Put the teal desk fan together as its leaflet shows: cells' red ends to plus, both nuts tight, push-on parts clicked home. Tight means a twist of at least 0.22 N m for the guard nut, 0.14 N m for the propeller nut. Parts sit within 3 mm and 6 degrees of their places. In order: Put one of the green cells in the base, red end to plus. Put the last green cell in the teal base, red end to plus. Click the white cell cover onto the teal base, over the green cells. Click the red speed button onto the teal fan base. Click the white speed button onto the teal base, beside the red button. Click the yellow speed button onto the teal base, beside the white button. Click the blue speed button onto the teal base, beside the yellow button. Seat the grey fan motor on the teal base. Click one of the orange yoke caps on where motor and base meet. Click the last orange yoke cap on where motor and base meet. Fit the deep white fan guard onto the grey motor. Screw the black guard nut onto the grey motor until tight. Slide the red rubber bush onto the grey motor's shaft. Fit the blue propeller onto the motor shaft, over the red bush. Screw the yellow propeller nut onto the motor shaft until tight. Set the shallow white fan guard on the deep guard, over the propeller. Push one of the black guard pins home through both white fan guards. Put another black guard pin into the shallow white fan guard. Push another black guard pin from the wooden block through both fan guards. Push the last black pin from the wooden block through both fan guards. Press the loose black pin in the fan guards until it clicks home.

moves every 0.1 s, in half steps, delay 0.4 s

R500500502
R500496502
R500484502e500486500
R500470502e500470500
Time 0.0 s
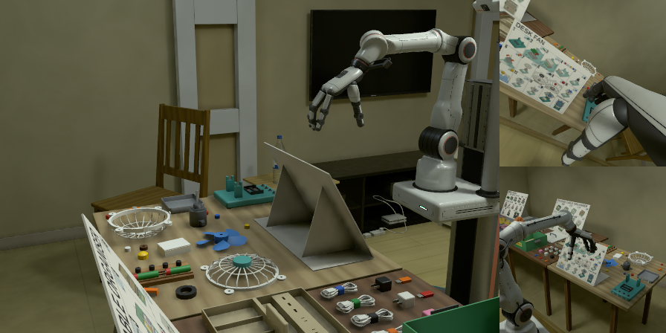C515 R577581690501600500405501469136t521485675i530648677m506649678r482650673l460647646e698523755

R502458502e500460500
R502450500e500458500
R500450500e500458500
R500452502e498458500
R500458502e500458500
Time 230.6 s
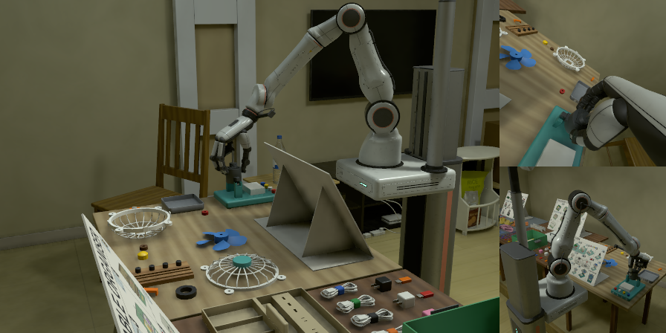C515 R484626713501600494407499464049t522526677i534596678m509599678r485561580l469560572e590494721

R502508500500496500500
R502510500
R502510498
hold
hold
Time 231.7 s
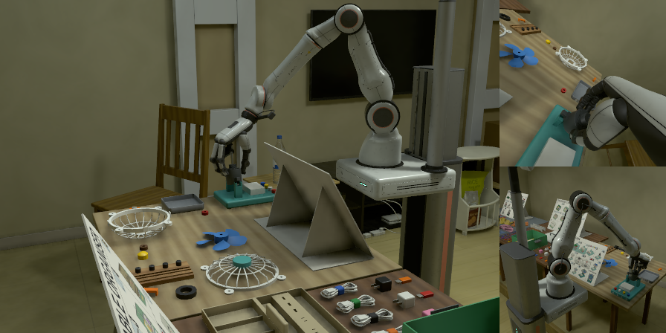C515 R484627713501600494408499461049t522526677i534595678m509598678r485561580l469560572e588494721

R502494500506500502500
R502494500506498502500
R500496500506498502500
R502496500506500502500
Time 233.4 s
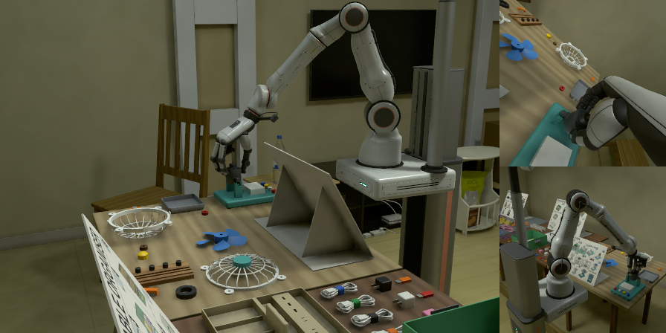C515 R484627713496600505408499460049t523526677i534596678m509598678r485561580l469560572e591493719

R500500498502500502500
R500500500
hold
hold
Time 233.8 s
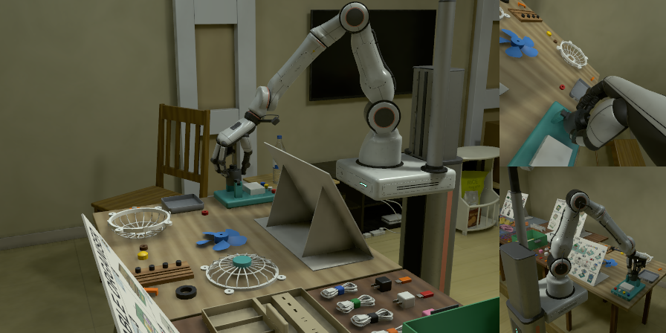C515 R485628713495600508408499460049t522526677i534595678m509598678r485561580l469560572e591493719

hold
R500502500502500500500t501526494i498489497m500488495
R500508498504500502500t501533492i498485496m500484494
R502510498t501533492
R500508500t501535492i498484496m499483494
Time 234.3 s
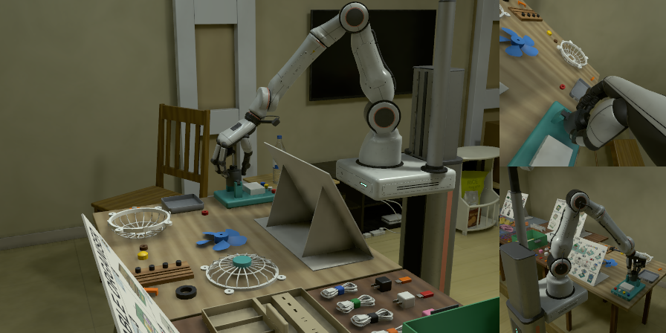C515 R485628713495600508408499460049t522526677i534595678m509598678r485561580l469560572e591493718

R500510500
R500514500
R500518502
R500520502t502535492i498484496m500485495
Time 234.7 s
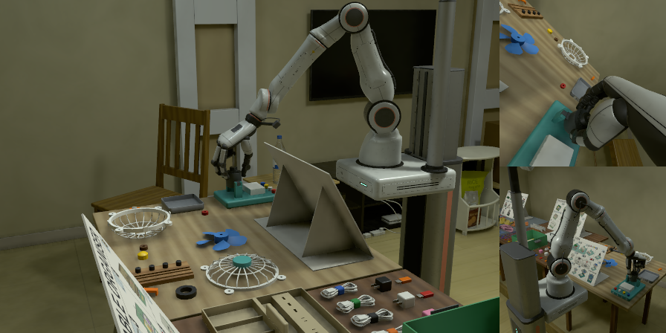C515 R485630712494599510408499460048t522527677i534595678m509598678r485561580l469560572e591493718

R500524502
R500526502
R500528502
R500528502
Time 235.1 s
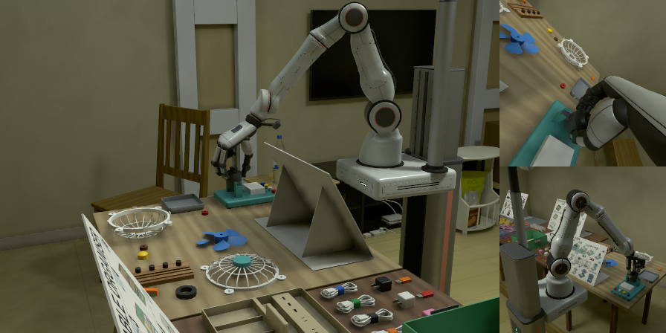C515 R485630712494599510408498460048t522526677i534594678m509597677r485561580l469560572e590493718

R502528502
hold
hold
R502516504
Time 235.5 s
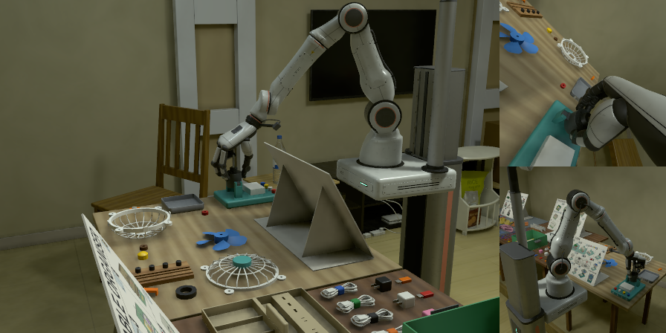C515 R485631712494599510408498460048t522526677i535593678m509596676r485561580l469560572e589494718

R502508504
R502500504
R502494504
R500494502
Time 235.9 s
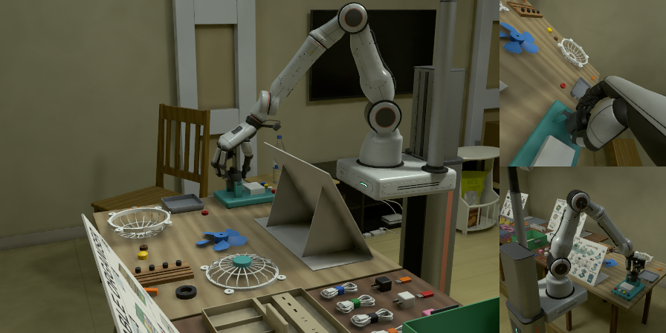C515 R485631712494599510408498460048t522526677i535593678m509596677r485561580l469560572e589494718

R500494502
hold
hold
R500492502
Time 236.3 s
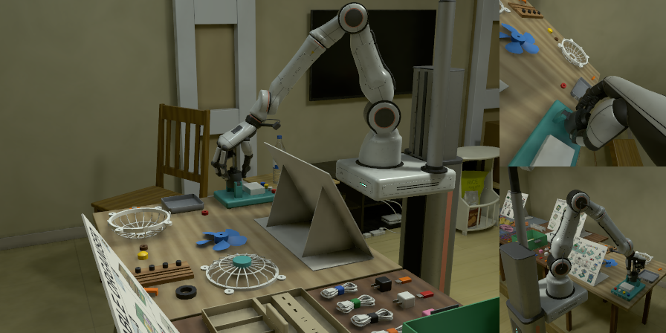C515 R485631712494599510408498460048t522526677i535593678m509597677r485561580l469560572e590494718

R500490502
hold
hold
hold
hold
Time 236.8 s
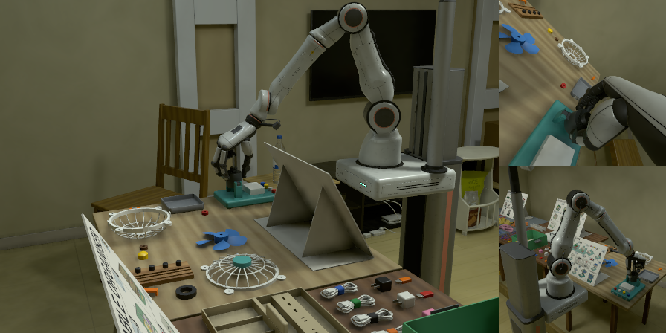C515 R485631712494599510408498460048t522526677i535594678m509597677r485561580l469560572e590493718

hold
hold
R504496500
R504498500
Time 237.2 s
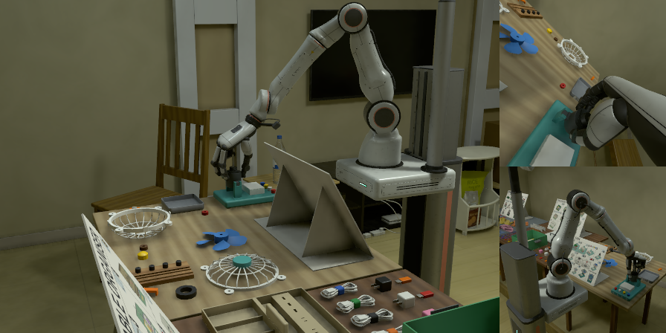C515 R484630713494599510408498460048t523526677i535594678m509597677r485561580l469560572e590493718

R504500498
R504502498
hold
hold
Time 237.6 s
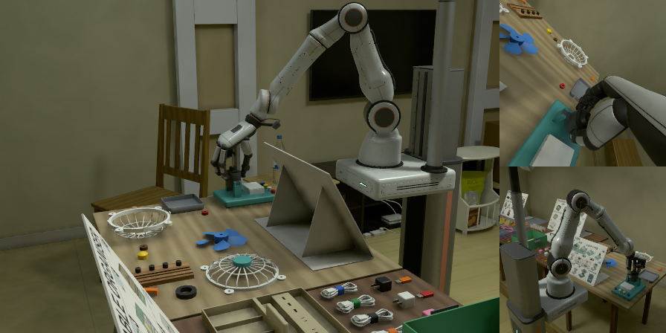C515 R484630713493599510408498460048t523526677i535594678m509597678r485561580l469560572e590493718

R506500500t500526494i497487496m499488496
Rt500509499i499496499m500496499
Rt500499500i500501500m500501500
Rt500499500
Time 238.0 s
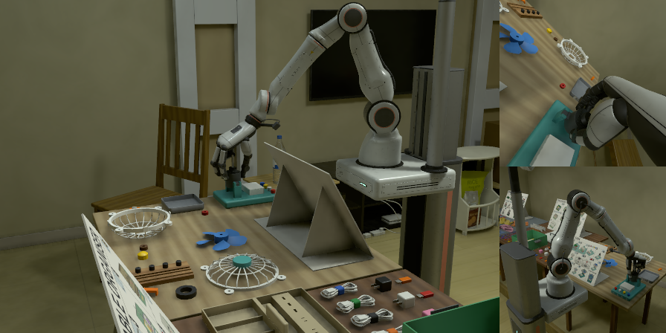C515 R484631712494599510408498460048t523526677i534594678m509598678r485561580l469560572e590494718

Rt500498500i500501500m500501500
R504502500t500498500i500502500m500502500
Rt500495500i500506500m500505500r500499502l500499502
Rt499493500i499517499m500512500r500500505l500500504
Rt499496499i499514499r500499506l500498505
Rt499500500m500506500r501495506l502497508
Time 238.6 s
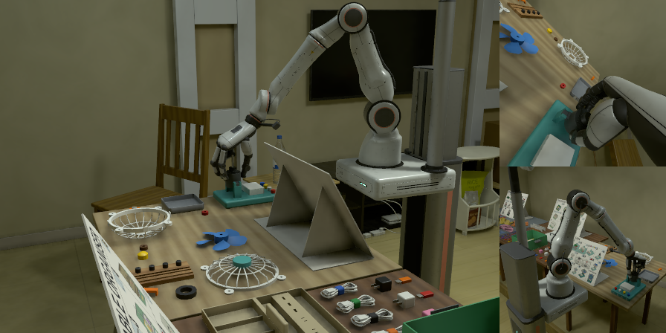C515 R484631712494599510408498460052t523525677i535597679m509600678r485561580l469560572e590493718

Rt499502500i500501500r500496506
Rt499502500i500499500r500499506l500500504
R502496500r500501505l500500503
R502486500r500500503
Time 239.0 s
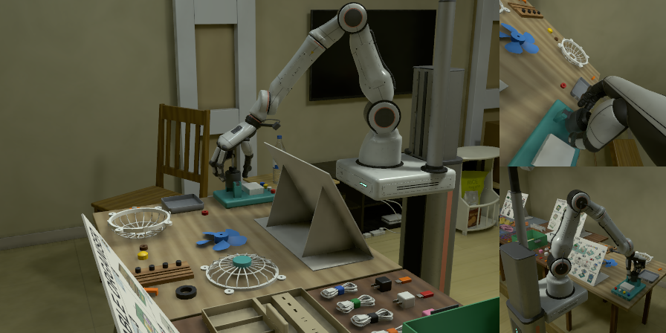C515 R485631712494599510408499460071t522518677i534611678m509611678r485560584l468559576e590494718

R502472500r500500502
R502454502l501499501
R502442502
R502446500
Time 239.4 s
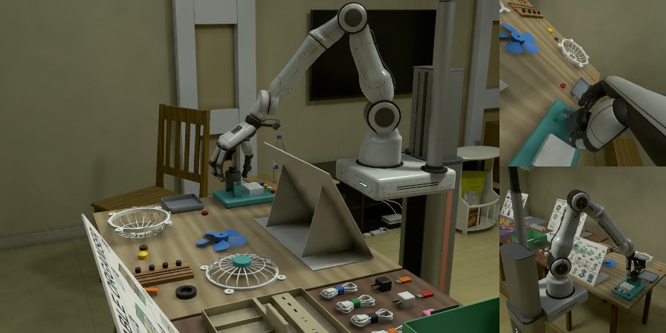C515 R485631712494599510408499460070t521521677i534612678m509612678r486557592l469557583e590494718

R502462500500500498500
R502482500
hold
hold
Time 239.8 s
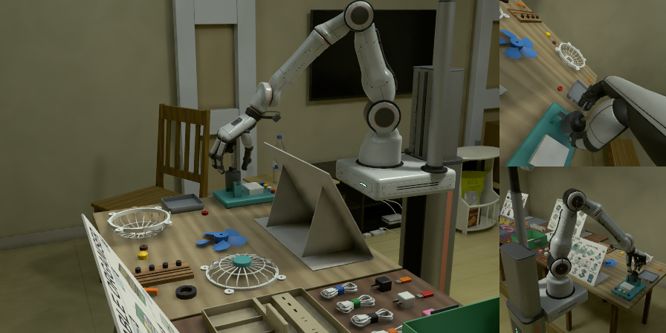C515 R485622712494599510408498460070t521521677i534612678m509612678r486557594l470555585e596492718

hold
hold
hold
R500500500
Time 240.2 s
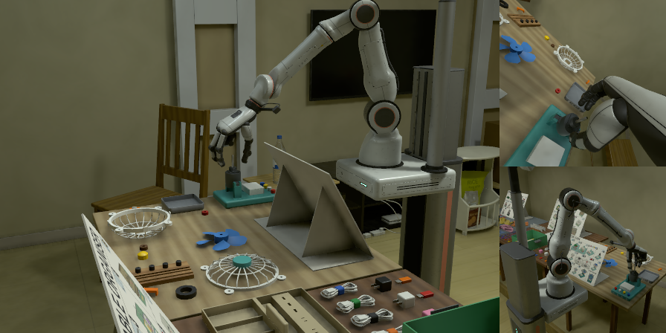C515 R485617712494599510408499460070t521521677i534612678m509612678r486557594l470555585e599491717

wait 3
Rt500499500i499502501m500499499
R502498500t500492501i497511502m499484493
Rt500479502i493521502m498463472
Rt500469499i492529499m499455446
Rt501473497i492524496m501470440
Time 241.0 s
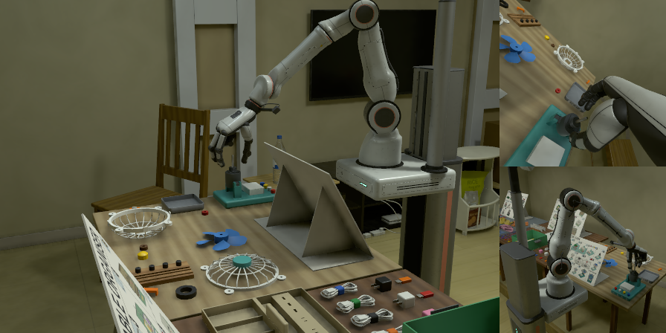C515 R484617712495599510408499460070t521521677i534612678m509612678r486557594l470555585e599491717

Ri494513496m502486458
Rm501499485
Rm501499495
hold
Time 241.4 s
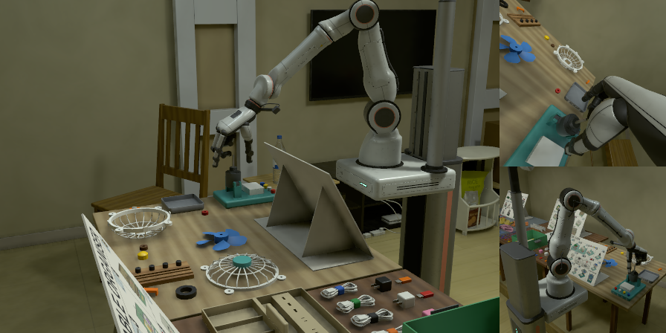C515 R484617712494599510408499460088t521495678i526641679m507567635r486557594l470555585e599491717

hold
hold
hold
hold
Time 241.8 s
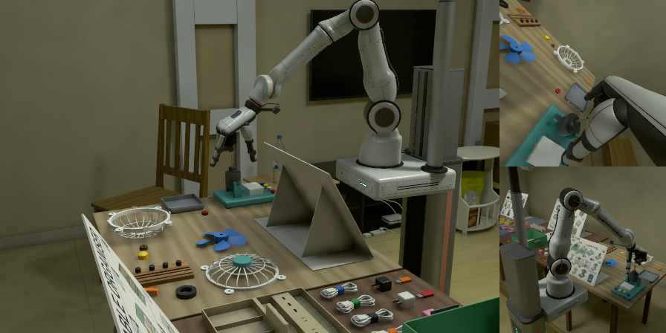C515 R485617712494599510408499460096t522485675i522643678m509562606r486557594l470555585e599491717

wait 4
R500488500t500509501i500498500
R500474500t500515501i500492500
R496450498t500515501i500492500
R488434497500502500500t499512500i500493499
R468430494498504500500t499513500i500492499
R449442490496506498500t500513500i500490500
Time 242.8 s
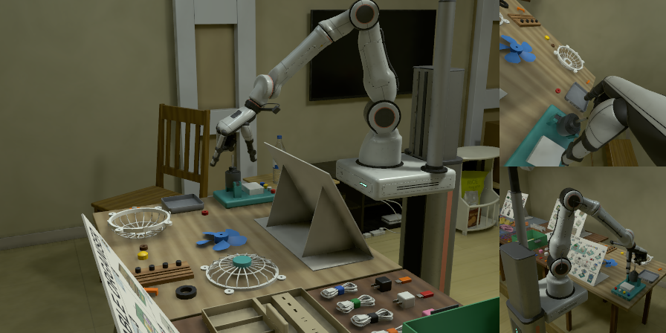C515 R484616712494599510408499460093t522487676i522641678m509561606r486557594l470555585e600491717

R423466484496508498500t500512500i500490500
R405488479496510498500t500511500i500489500
R396498474494510498500t500510500i500490500
R393498476494510500500t500509500i500489500
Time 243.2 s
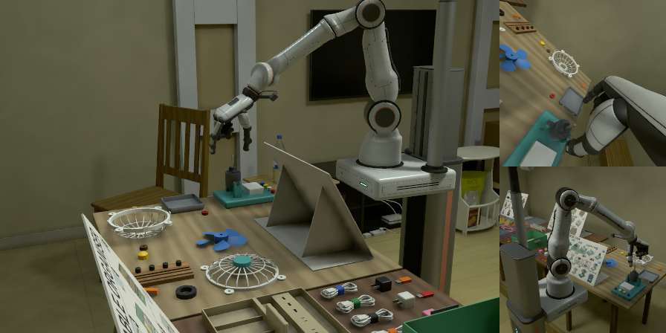C515 R481604711494599509408498461069t521505677i522630678m509561605r486557594l470555585e604490717

R395508476496510502500t500509500i500488500
R397520478496510504500t500503500i500493500
R401538481496508504500t500507499i500491499m500500498r500500499l500500498
R407552483496506504500t500499500i500497500m500501500r500500501l500500499
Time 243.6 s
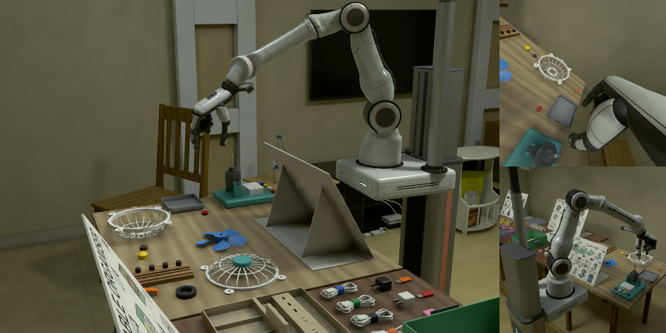C515 R461600707498600506405500468047t521520677i522616678m509561605r486557594l470555585e588494717

R415564486498504506500t500503500i500497500r500500501
R419572488498504506500t501510499i501489498m500500499r500500499l500500499
R421576488t500501500i500499500m499500501r500500499l500500501
R421576488498504506500t500499500r499500500
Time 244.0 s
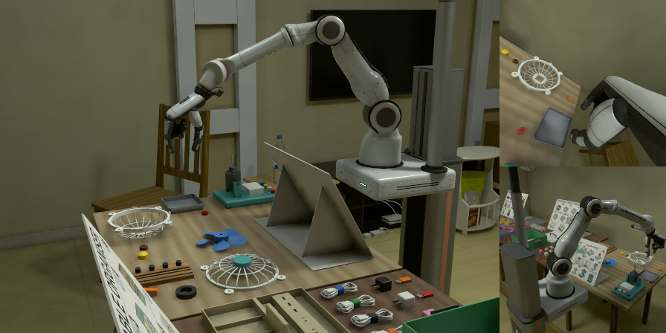C515 R439605702500600503403501474033t521528676i522604678m509561605r486557594l470555585e568505715

R421576488498504506500m500500501r500500501
R425574488498504504500i499502500
R433566489l501500500
R442556492498502506500
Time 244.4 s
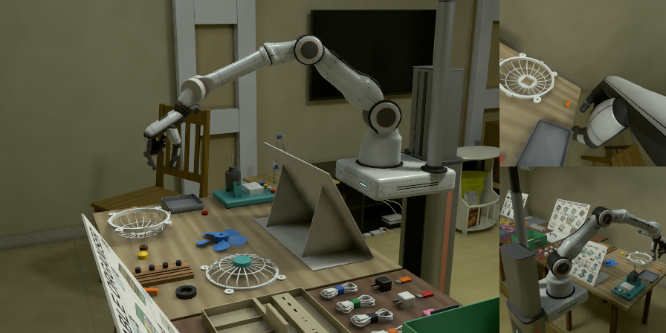C515 R418622699500600502403501477025t522534676i522598678m509562605r486557593l469555584e546527714

R460538495
R476522496
R488508497
hold
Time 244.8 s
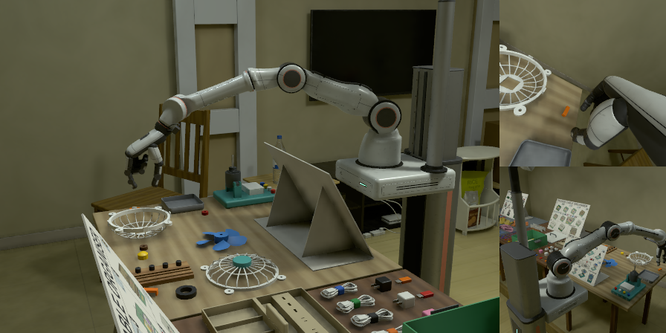C515 R404636697501600500402501480029t521531676i521601678m509562605r486557594l469555585e536546713

hold
hold
hold
R502498500500502500500
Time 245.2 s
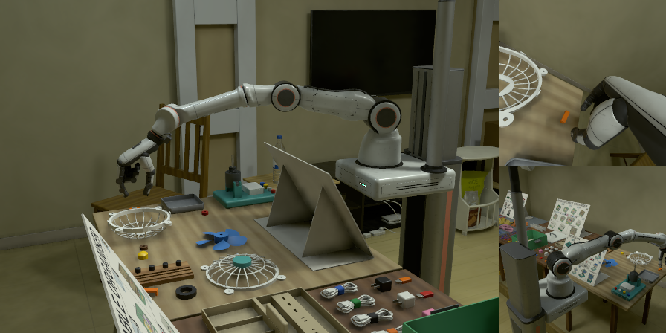C515 R398642696499600500402499480029t521531676i521602678m509562605r486557594l470555585e532559712

hold
R503506492
R503514482500498500500
R502530468500496500500
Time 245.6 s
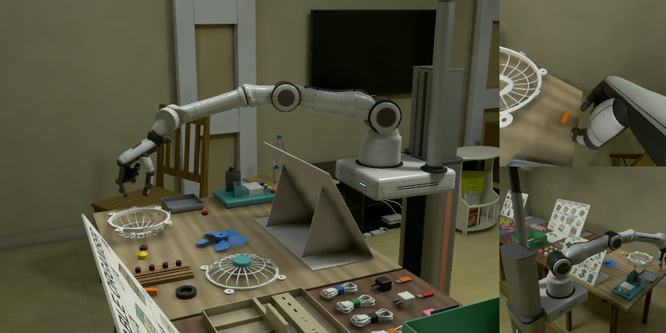C515 R398642696498600500402498480029t521531676i521602678m509562605r486557594l470555585e532559712

R503540462
R502540472502498500500
R503530488
R502520500
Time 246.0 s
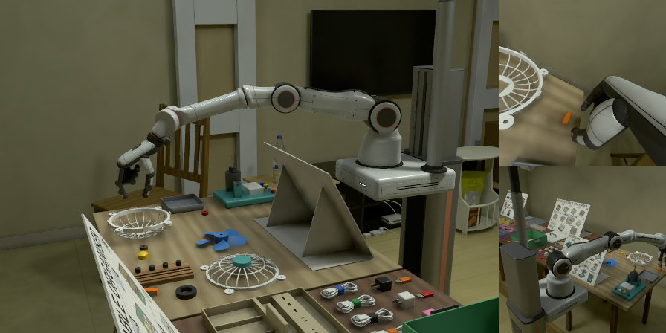C515 R398644694499600499402499480029t521531676i521602678m509562605r486557594l470555585e532561711

R504512500
R502504500
hold
hold
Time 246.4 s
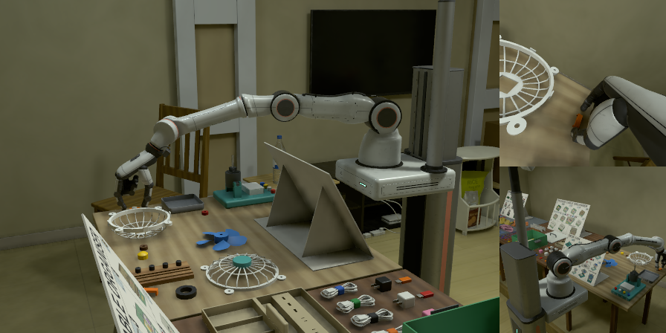C515 R398652688499600501402499479029t522531676i521602678m509562605r486557594l470555585e531567709

Rt500501501
Rt500502501i500497500
Rt500505500i500495500
Rt500506500i500495500
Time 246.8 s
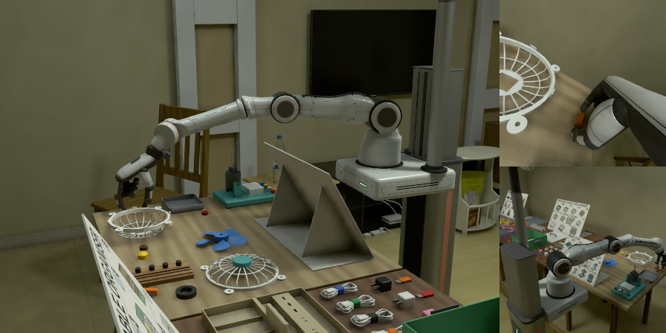C515 R398653688499600500402499479030t521531676i521601678m509562605r486557594l470555585e531568709

Rt500506500i500495500
Rt500506500i500495500
Rt500506500i500495500
Rt500507499i500495500
Rt500507499i500495500
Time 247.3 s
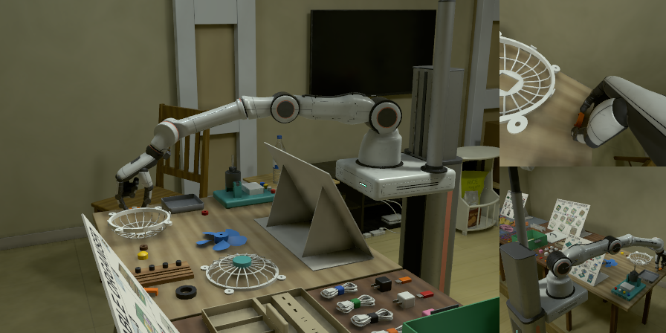C515 R398653688499600500402499479024t521534677i522597678m509562605r486557594l470555585e531568709

Rt500504499i500498499
Rt501508498i501493498m500500498r500500498l500500498
Rt501513497i501489497m500499495r500500496l501500496
Rt501515497i501488497r500500496
Rm500500495r500500496l501501496
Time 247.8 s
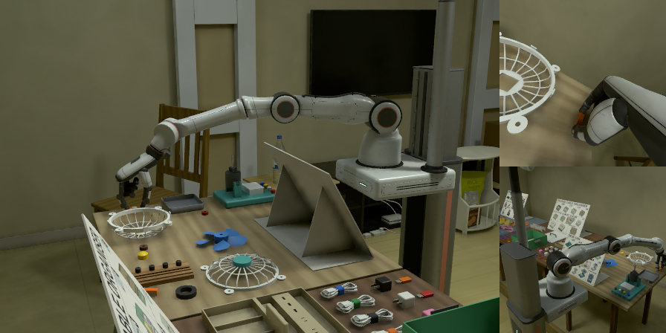C515 R398653688499600500402499479018t521538677i522592679m509562605r486557594l470555585e531568709

Rm500500495r500500496l501501496
Ri502488497r500500496
Rm500500496r500501496l500501497
Rm500500496r500501496l500501497
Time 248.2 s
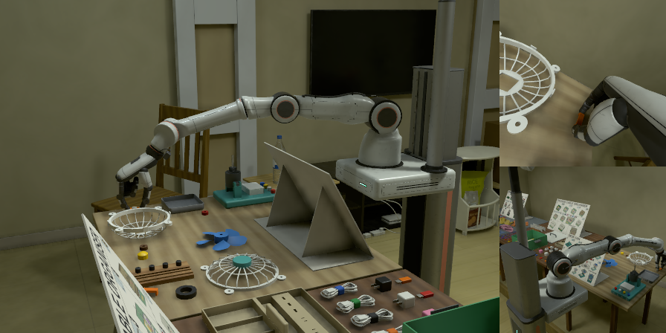C515 R398653688499600500402499479016t521539677i522591678m509561601r486557590l470555581e531568709

R502500500
R502492500m500501496r499501496l500501497
R506482502
R520468505
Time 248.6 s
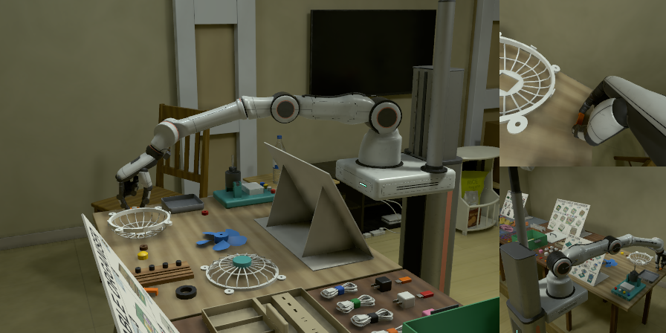C515 R398653688499600500402499479016t521539677i522591678m510561595r486557585l470557576e531568709

R535456511498498500500m500502498r500502499l500501499
R553446514
R567440519500498500500
R577430520500496500500r499502499
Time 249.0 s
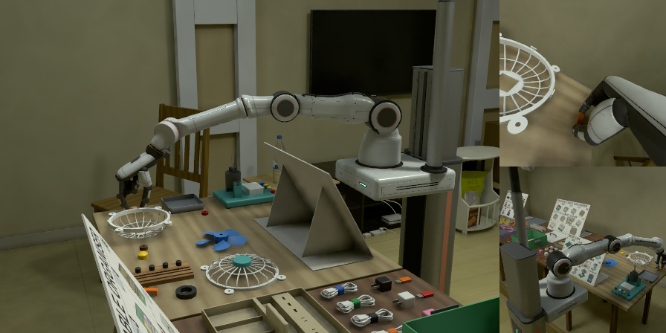C515 R398652688499600500402499479016t521539677i522591678m510562591r486558581l469558573e531566709

R583424520500496498500
R585422522500496496500
R587422523500496494500
R588426527498494494500
